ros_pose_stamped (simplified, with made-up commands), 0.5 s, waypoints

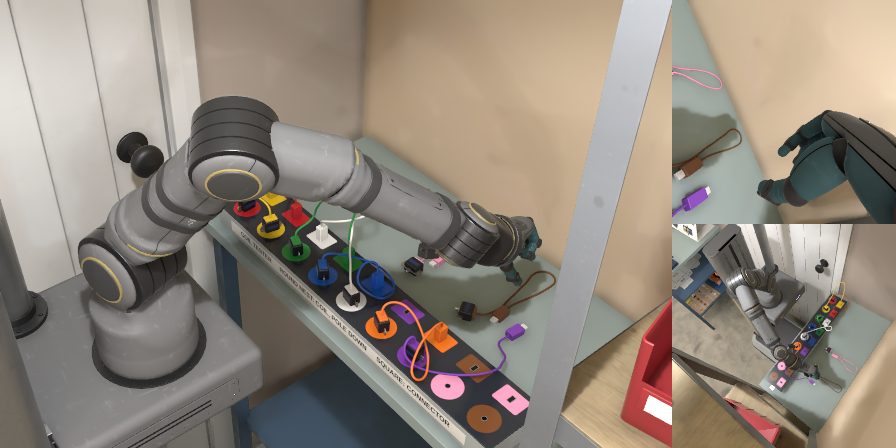R 522 -231 994, 32 -16 -93, 91 33 26, 20, tips 13 16 105, 13 62 105, 5 37 62. Base. Camera -251 -778 1838, 48 59 -65, 78 -62 1
pose: {position: {x: 0.5219, y: -0.2314, z: 0.9937}, orientation: {x: 0.577, y: 0.797, z: 0.032, w: 0.179}}
gripper: {position: 0.0203}
thumb: {thumb_x: 0.0125, thumb_y: 0.0165, thumb_z: 0.1046}
index: {index_x: 0.0126, index_y: 0.0621, index_z: 0.1053}
middle: {middle_x: 0.0055, middle_y: 0.0366, middle_z: 0.0624}
base: {forward: 0.0000, left: 0.0000, turn_left: 0.000}

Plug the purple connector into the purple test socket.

pose: {position: {x: 0.5216, y: -0.2394, z: 0.9586}, orientation: {x: 0.289, y: 0.932, z: 0.030, w: 0.217}}
gripper: {position: 0.0204}
thumb: {thumb_x: 0.0124, thumb_y: 0.0166, thumb_z: 0.1046}
index: {index_x: 0.0125, index_y: 0.0620, index_z: 0.1054}
middle: {middle_x: 0.0055, middle_y: 0.0366, middle_z: 0.0631}
base: {forward: 0.0000, left: -0.0002, turn_left: 0.000}
